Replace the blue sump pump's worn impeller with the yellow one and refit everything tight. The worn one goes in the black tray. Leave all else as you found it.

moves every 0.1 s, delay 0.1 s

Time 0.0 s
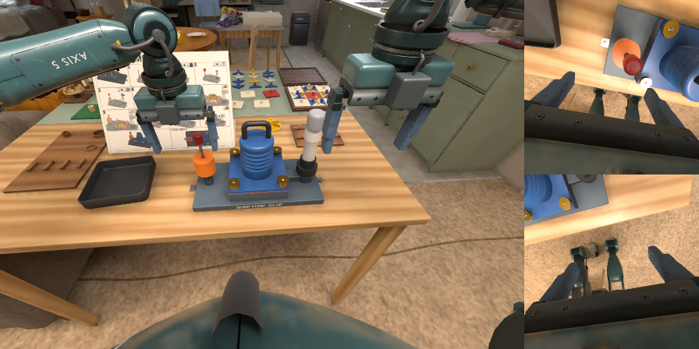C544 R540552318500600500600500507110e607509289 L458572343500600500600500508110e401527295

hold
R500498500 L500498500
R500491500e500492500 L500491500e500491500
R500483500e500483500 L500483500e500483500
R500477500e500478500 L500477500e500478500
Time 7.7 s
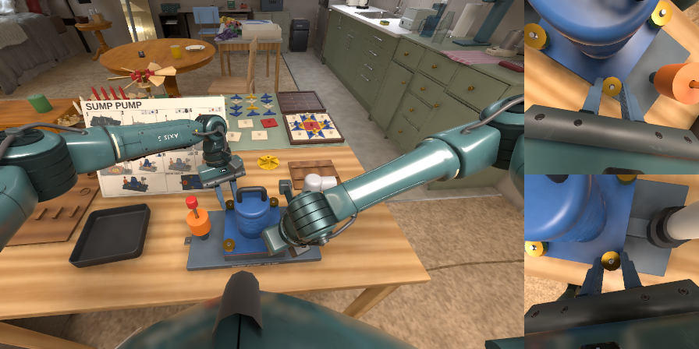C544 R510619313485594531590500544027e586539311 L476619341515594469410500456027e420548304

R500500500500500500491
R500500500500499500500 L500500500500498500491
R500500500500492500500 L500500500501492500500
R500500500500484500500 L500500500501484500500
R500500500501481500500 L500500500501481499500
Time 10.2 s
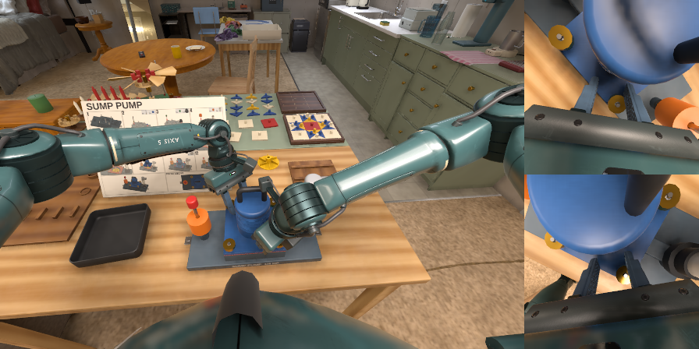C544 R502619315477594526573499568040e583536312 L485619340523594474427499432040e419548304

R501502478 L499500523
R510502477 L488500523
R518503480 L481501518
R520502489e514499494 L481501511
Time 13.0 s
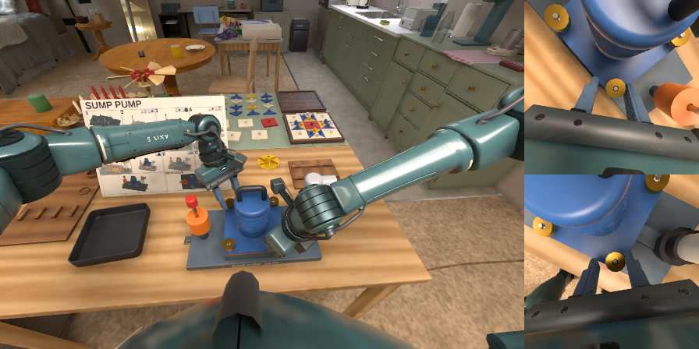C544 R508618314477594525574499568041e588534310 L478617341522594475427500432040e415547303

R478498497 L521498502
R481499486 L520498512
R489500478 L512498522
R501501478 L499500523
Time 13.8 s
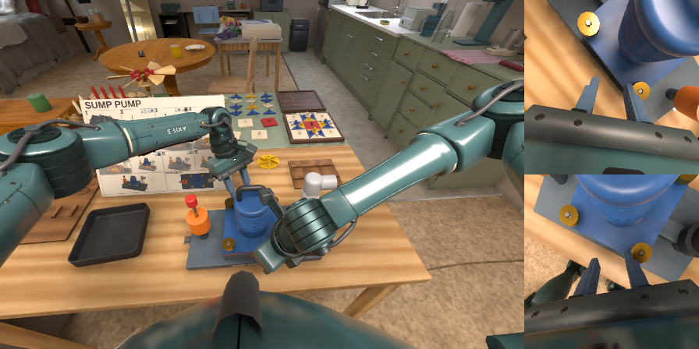C544 R503617304475594525572501569039e581535312 L483617350524594475427501432039e425548306

R520502506 L477501497
R516502514 L484501486
R508501518 L493501482
R497499519 L503500482
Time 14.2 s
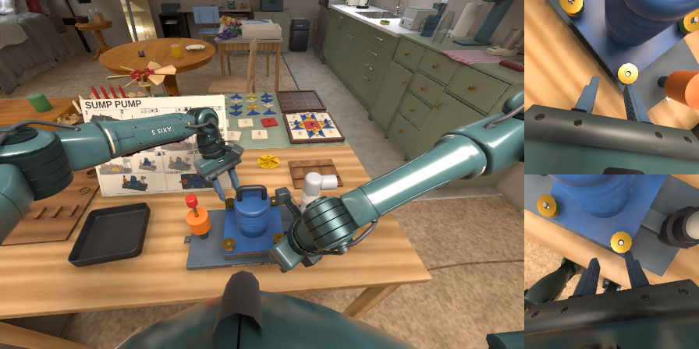C544 R511617307477594525573500568040e589534309 L475617348523594476427500432040e419547304

R490499516 L510500484
R494500511 L506500489
R501500506 L499500494
R504500503 L496500498
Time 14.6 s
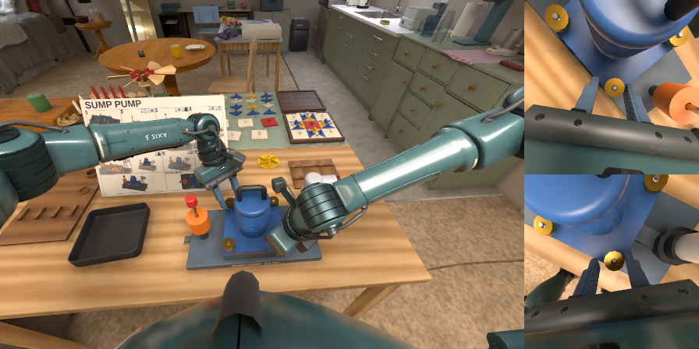C544 R509617313477594525573500568040e589533309 L477617342523594475427500432040e415546303

hold
L500500500
hold
R500500500500500500480 L500500500500500500480
hold
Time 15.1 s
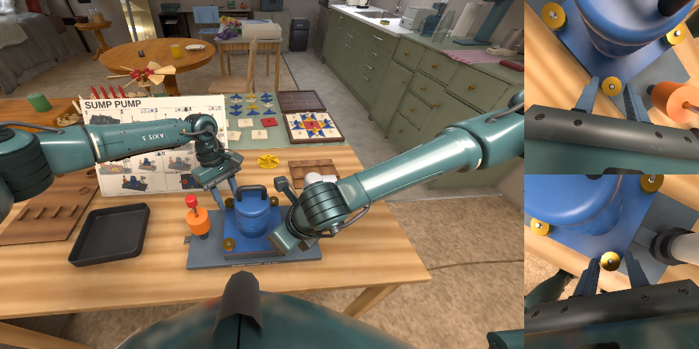C544 R510617313476594525573500568040e590533308 L476617341523594475427500432040e414546302

hold
R500500500
R500499500500499500500 L500500500500499500500
R500499500500492500500e500492499 L500499500500493500500
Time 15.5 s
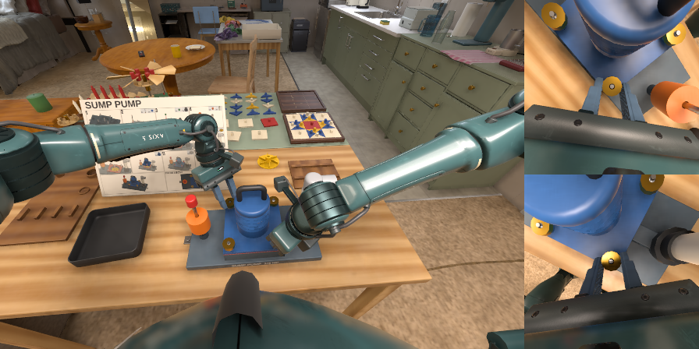C544 R510617313476594525573500568028e590533308 L476617341523594475427500432028e414546302

R499498500500485500490 L500498500500485500500
R499497500501482500500 L500497499500482500500
R500498500501483500500 L500498499499483500500
R500499500500490500500 L500499500499489499500
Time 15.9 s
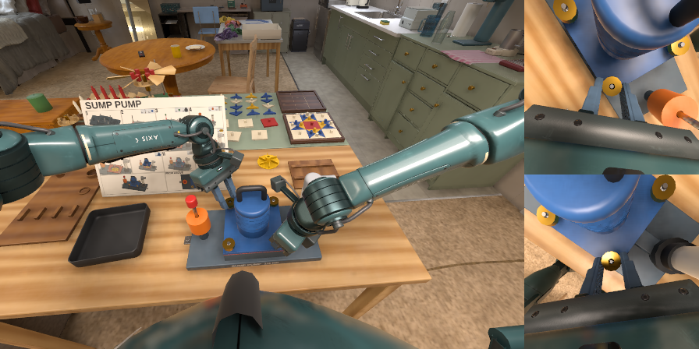C544 R510617313472594521559500580028e591530308 L476617341527594480440500420028e410545301

L500499500
L500499500500500500500
hold
R500499500 L500499500
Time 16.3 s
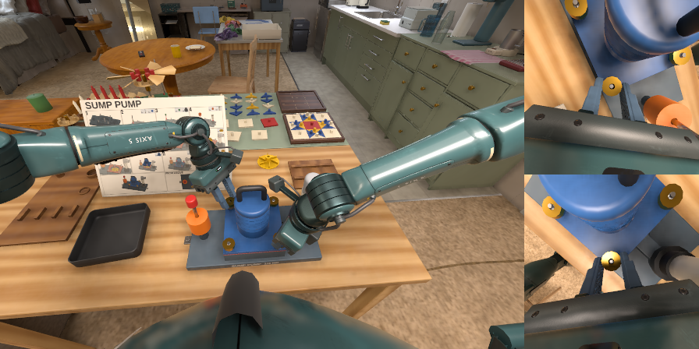C544 R510616313471594518552500585028e591529307 L476616341530594482448500414028e409545300

R500492499500504500500 L500493500500504500500
R501485499500507500500 L499486500500508500500
R503486497500508500500 L493486501501510500500
R505490494500508500500 L487491503500510500500
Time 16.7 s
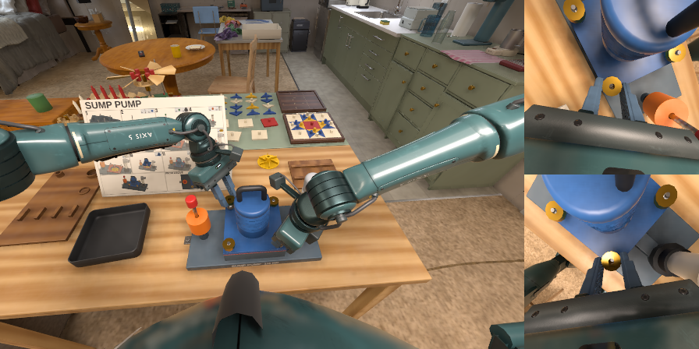C544 R510612313472594520558500582028e592526306 L476612341528594480442500419028e409543300

R509497493500508500500 L481499503500510500500
R514505495500508500500 L479507503500510500500
R521518497500509500500 L477515503500509500500
R526527500500509499500 L478520501500509500500
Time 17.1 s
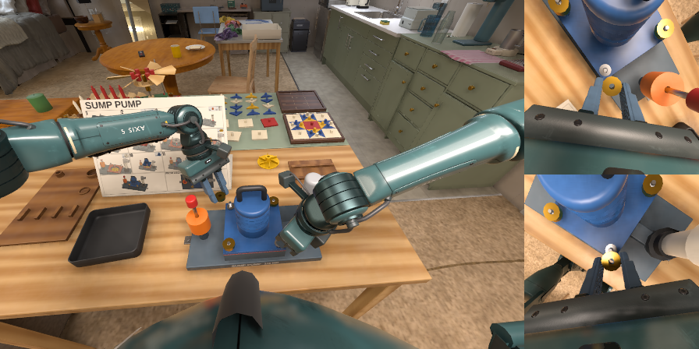C544 R514612311474594523566500575028e595528305 L469612343525594477431501427028e407544300

R529528505500510500500 L480523499500509501500
R529525508500511500500e524526484 L482524497500508501500
R521521508500510500500 L487523495500508500500
R512518507500510500500 L491521494501508500500
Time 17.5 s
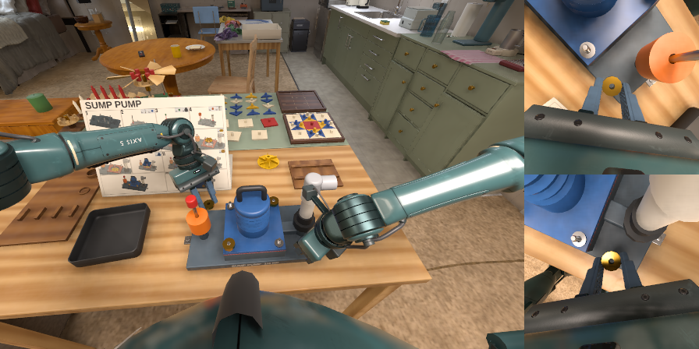C544 R525623312478594527577500564028e604537299 L460622342521594473422500437028e406548299

R504513505500510500500 L495516496501509500500
R501509501500509500500 L498511498500509500500
R500505500500505500500 L500505500
hold
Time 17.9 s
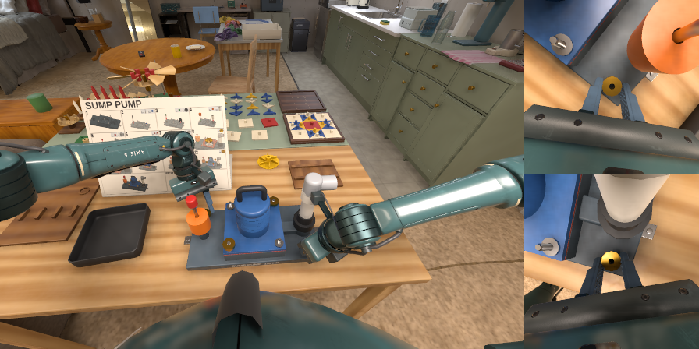C544 R529629314482594529585500552028e605543299 L458629340518594471415500448028e407552298

hold
hold
R500500500500500500512 L501500500500501500512
hold
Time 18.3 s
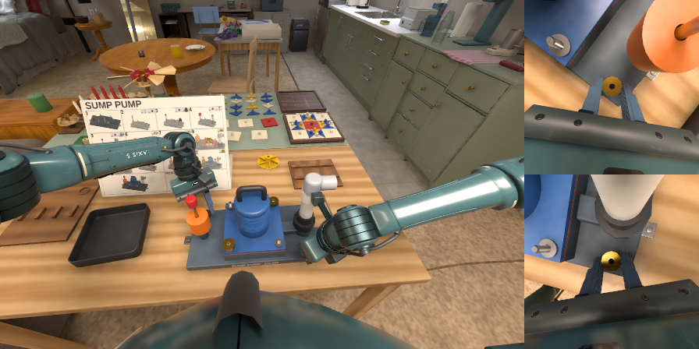C544 R529630314482594530586500551028e605543299 L458629340518594471414500449028e407552298

L500500500
hold
R500497500499503501500 L500497500501502499500
R500491500498508502500 L500492500502507497500
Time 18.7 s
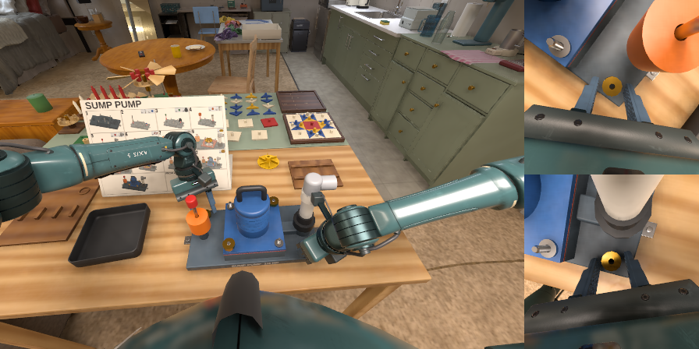C544 R529629314482594529587501550040e605543299 L458629340517594471413501450040e407552298

R498486499496516505500 L501486500504516495500
R496483497492525509500 L504482500507525492500
R493481496490532510500 L507480500510531490500
R490478496490535511500 L509479499511535489500
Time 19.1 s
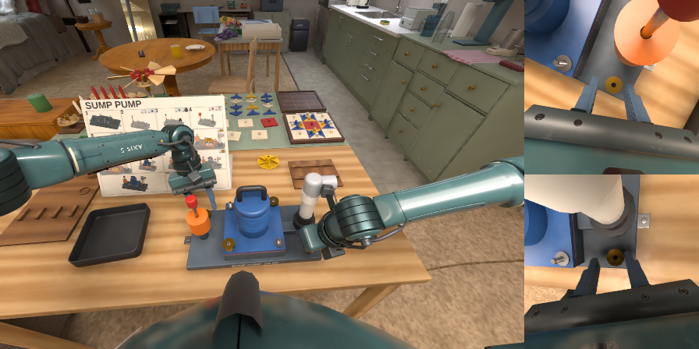C544 R527623313482595527597512523040e606543297 L459623341518595474404512477040e406550298

R489476496489536511500e499496501 L511479499511536490500
R489475496488536510500 L512480500511537490500
R489474497488536509500 L513482498511537490500
R489474497489537509500 L513484496511537491500e497492499
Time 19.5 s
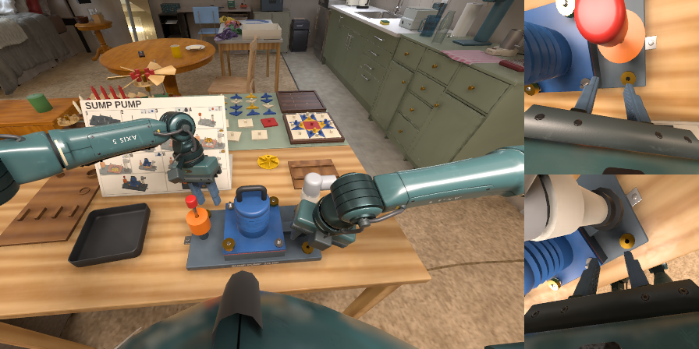C544 R522611312480596520588526460040e606541298 L464613340521596479412527540040e403547297

R491472498489537509500 L512485493512537492500
R494471498488537508500 L511486489512537492500
R496471499488537508500e501489500 L508488484512536492500
R498472499488537507500e502488499 L504489480512536493500e491497495
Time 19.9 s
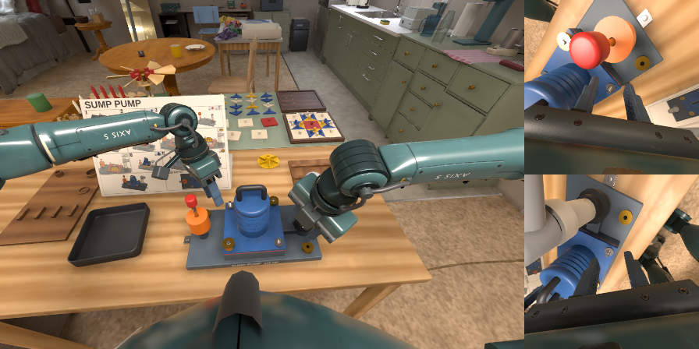C544 R519600311479596516555525420040e605540299 L469607336522596484445525580040e401544296

R498473501487537507500e502489498 L502490478512537494500
R496475504487537506500 L501492477513537494500
R492476509487537505500 L501495480513537495500
R487478513487537505500 L501498484512537495500
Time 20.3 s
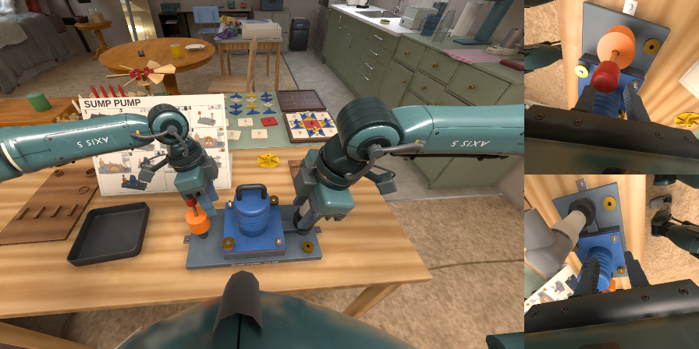C544 R518588312477597510501510401040e605534298 L470603327523597490499510599040e395543292

R483482519487537504500 L502500486512537496500e493499494
R480486525487537503500 L503501487513537497500e494498495
R484491531487537503500 L504502487513537497500e494500495
R493497535486537503500 L504503486513537497500
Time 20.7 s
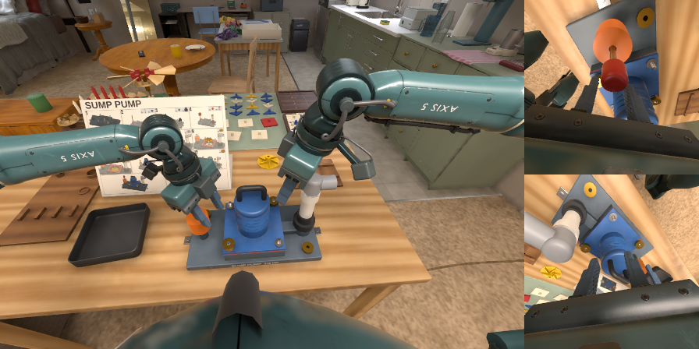C544 R510581322476597504448491415040e598531304 L471604321525597496552491585040e391543289

R501503537486537503500 L506503486514537498500
R506510537487537502500 L508504486514537499500
R507517534487537501500 L510506486513537499500
R504522530486536500500 L510507488514537500500
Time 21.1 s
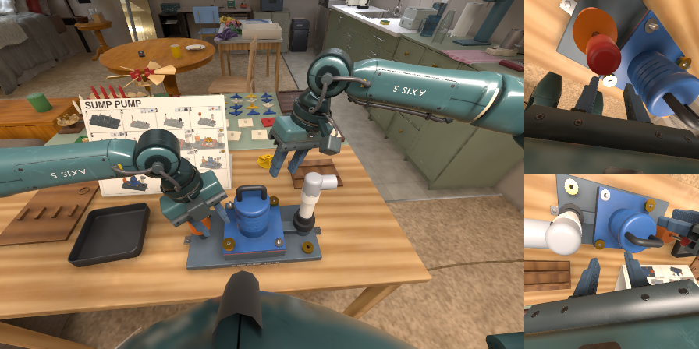C544 R511584338473596499412475460040e594533306 L474605315526596501588475540040e389545287

R499527524486536500500 L510507490514537500500
R496530519486537499500 L510508491514537500500e504499503
R494532513486537498500 L507509493515537501500
R493532507486536498500 L505508497515537502500
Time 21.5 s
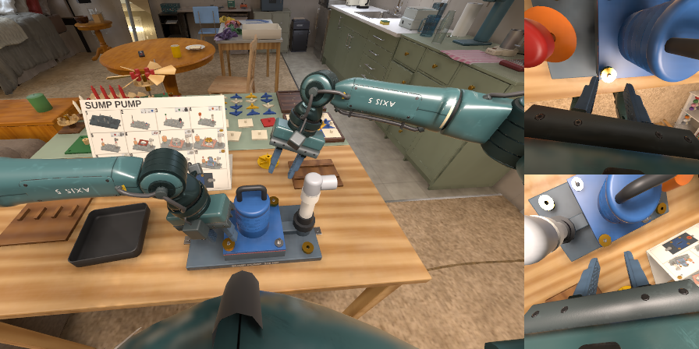C544 R510598348472596492407474526040e587540310 L478609310528596507593474474040e390546288

R493531500485536498500 L503508500515536503500
R495528494485537497500 L500507502515536503500
R496524489485537496500e497506501 L499506503515537503500
R498519487485536496500 L498505504515536504500
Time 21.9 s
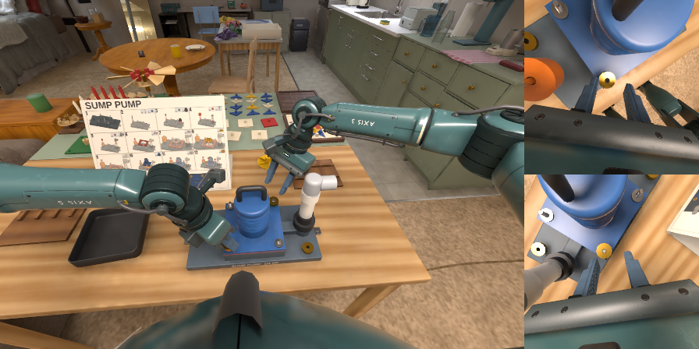C544 R508609346470595488430487570040e585544311 L479612310529595512570487430040e391546288

R499513490488528497500 L498503504512528503500
R500506495494514499500 L499501502506514501500
hold
hold
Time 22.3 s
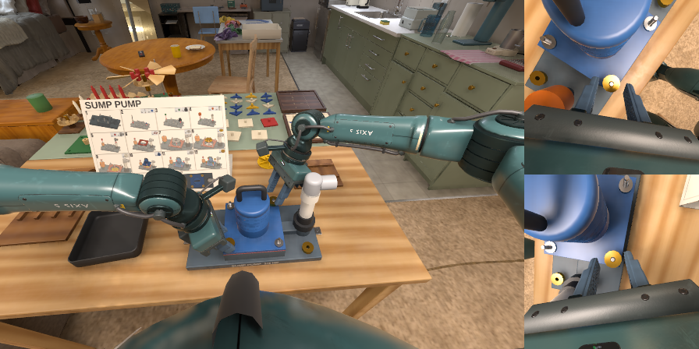C544 R508614343469594485456500590040e585546310 L478613312531594515543500410040e390545288

hold
R500510500 L501510501
R500519501 L502518501
R500515501 L501514500
hold
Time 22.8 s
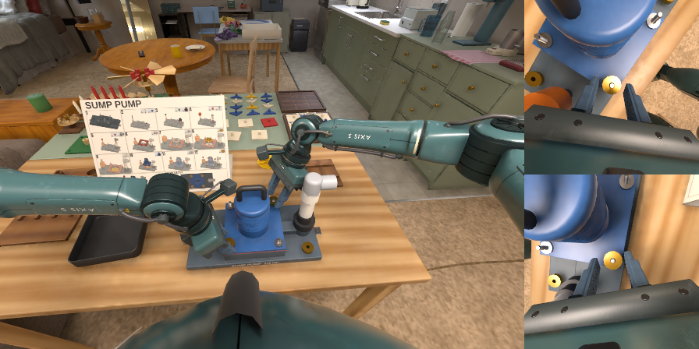C544 R508618343469594485456500590040e585548310 L479617312531594515544500410040e391547288

L500500500
hold
R500500500500500499480 L500500500500500500480
hold
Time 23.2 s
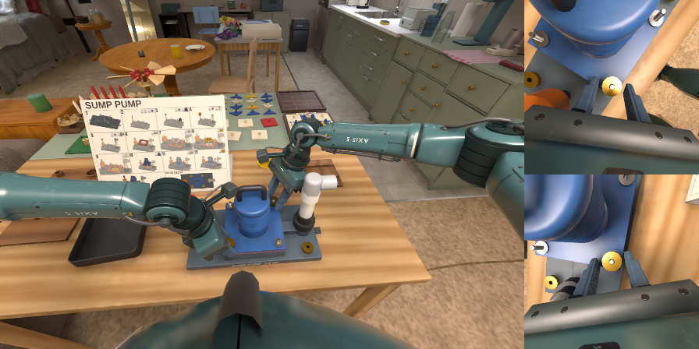C544 R508619343469594485456500590040e584548310 L479618312531594515544500410038e391548288

hold
hold
hold
L500500500500500501491
R501500500500499500491 L500500500500498501500
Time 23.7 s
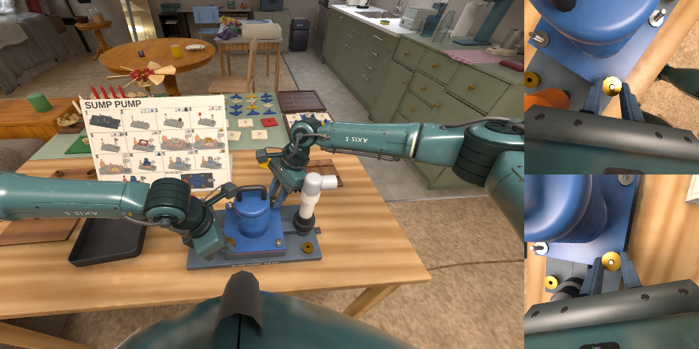C544 R508619343469594485456500590027e584548310 L479618312531594515544500410027e391548288

R501500500500492500500 L500500500500492500500
R501500500501484500500 L500500501500484500500
R501500500501480500500 L500500501500481500500
R501500500501481500500 L500500501500482500500e506502504
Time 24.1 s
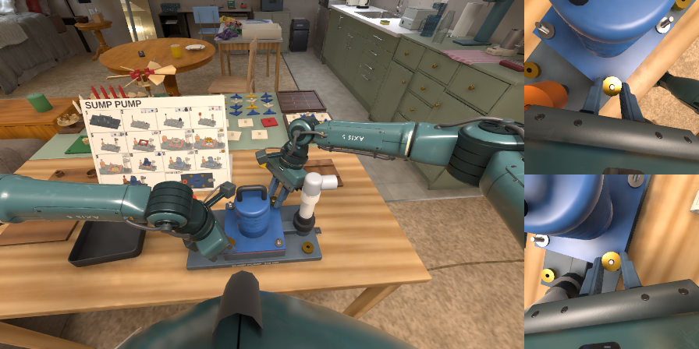C544 R508619343472594481443500582027e582549311 L479618312528594520557500418027e391549288

R500500500501488500500 L500500501500488500500
hold
hold
R501500500501500500513 L500500501500500500513
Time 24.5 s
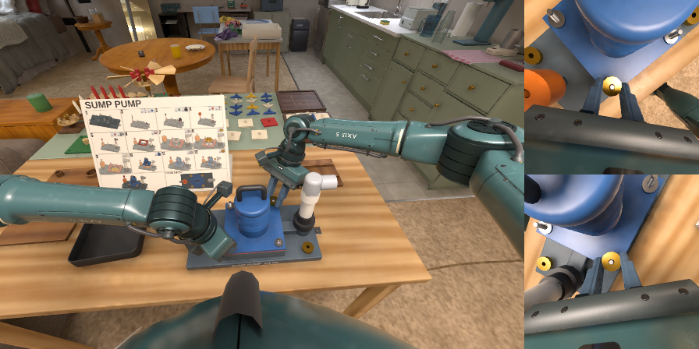C544 R508619343475594477432500573027e579549312 L479618312525594523568500427027e393550289

hold
R500500500
R499500500500500500500
R499500500 L501500499
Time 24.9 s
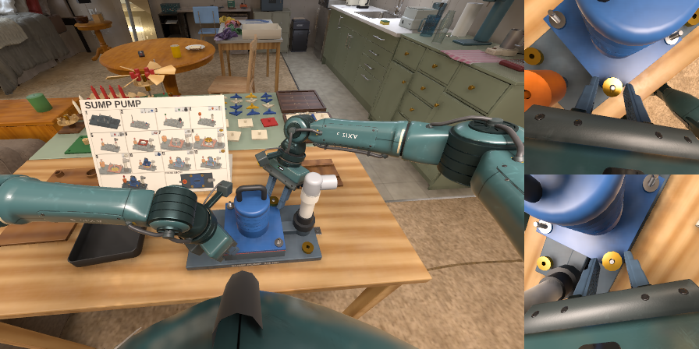C544 R508619343475594477432500573040e580549312 L479618312525594524568500427040e393550289

R493500499 L507500500
R490500499 L511500500
R498500505 L502500495
R508500512 L491499489
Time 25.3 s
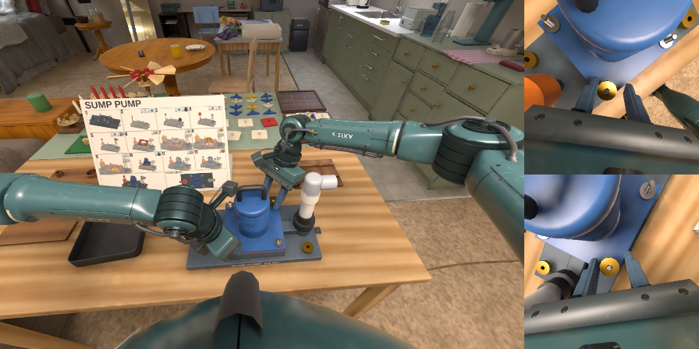C544 R505619343475594477432500573040e578549313 L481618312525594524568500427040e395550291

R512499517 L489500483
R508499520 L493500480
R498498520 L502500479
R487498516 L512500482
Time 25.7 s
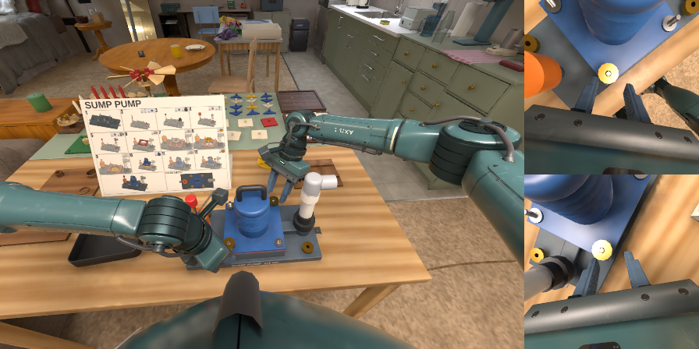C544 R509619350476594476432501573040e577550313 L477618306524594524569501428040e391550288

R481499508 L518500490
R479500500 L520500500
R479500491 L520500508
R480500483 L517500516
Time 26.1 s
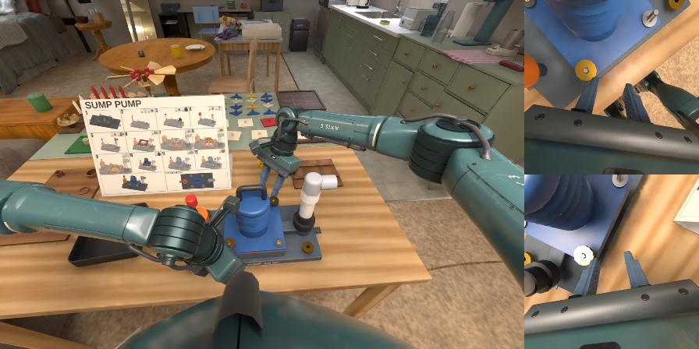C544 R503618353476595478432500573039e569550315 L484618302525594523568500427039e396552291

R488501478 L510500520
R496501478 L504500521
R507501478 L494500523
R516501485 L484500521
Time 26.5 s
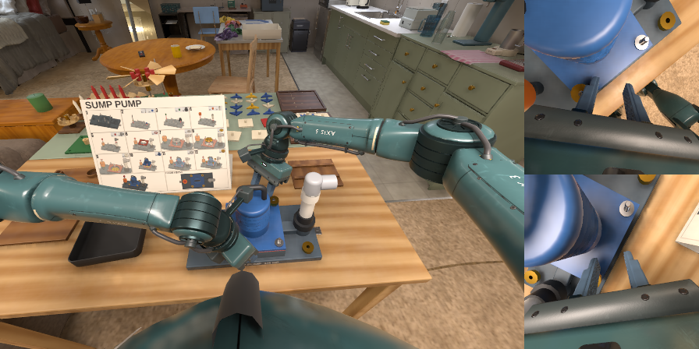C544 R497618345474594478432499573040e570550315 L490618309526594522568499426039e401552295

R519501495 L478501509
R522501504 L477501497
R522501513 L479502486
R518501518 L484502482
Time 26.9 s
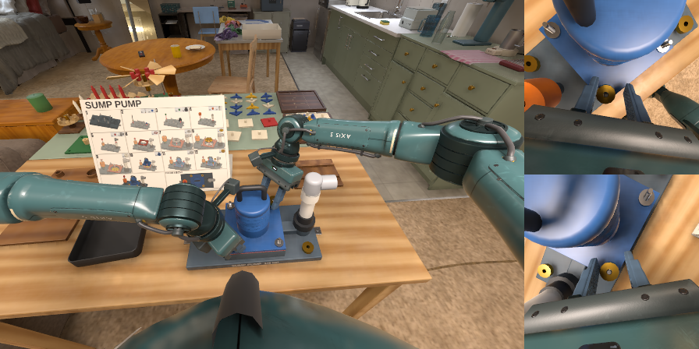C544 R505618343475594477432500573040e577549313 L481617312525594524568501427040e396551292

R511500519 L490501480
R503499520 L496501480
R493499519 L507500479
R484499514 L516500484
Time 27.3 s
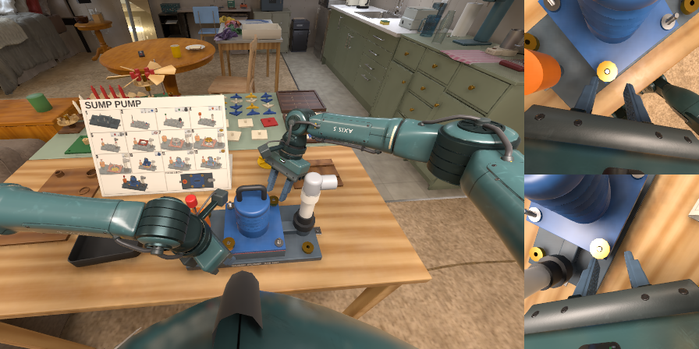C544 R509618350476594476432501573040e576550313 L477617305524594524569501428040e391551287

R480499503 L520500495
R479500494 L519500504500501500500
R478500487 L519500512
R482500481 L515500517
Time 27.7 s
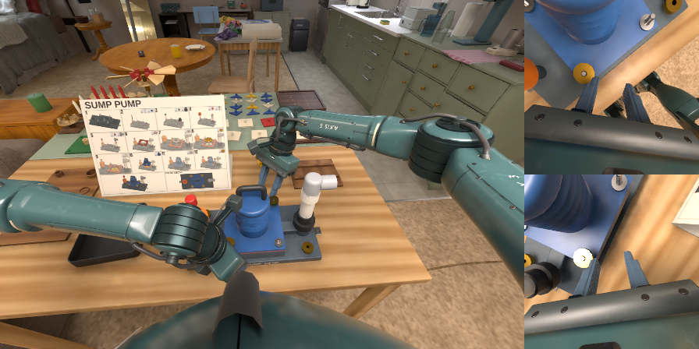C544 R502618352476595478432499573039e569550314 L485617303524594523568500427039e397553292

R492500477 L507500521
R500500477 L499500522
R512501480 L488500522
R519501489 L480501516
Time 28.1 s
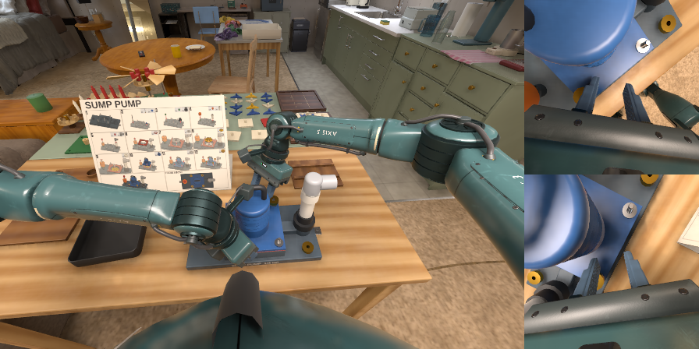C544 R498618344474594478432499573040e570550314 L489617310526594523568500426039e401553295

R521501499 L478501503
R522501509 L477502491
R520501516 L481502483
R515500518 L486501482
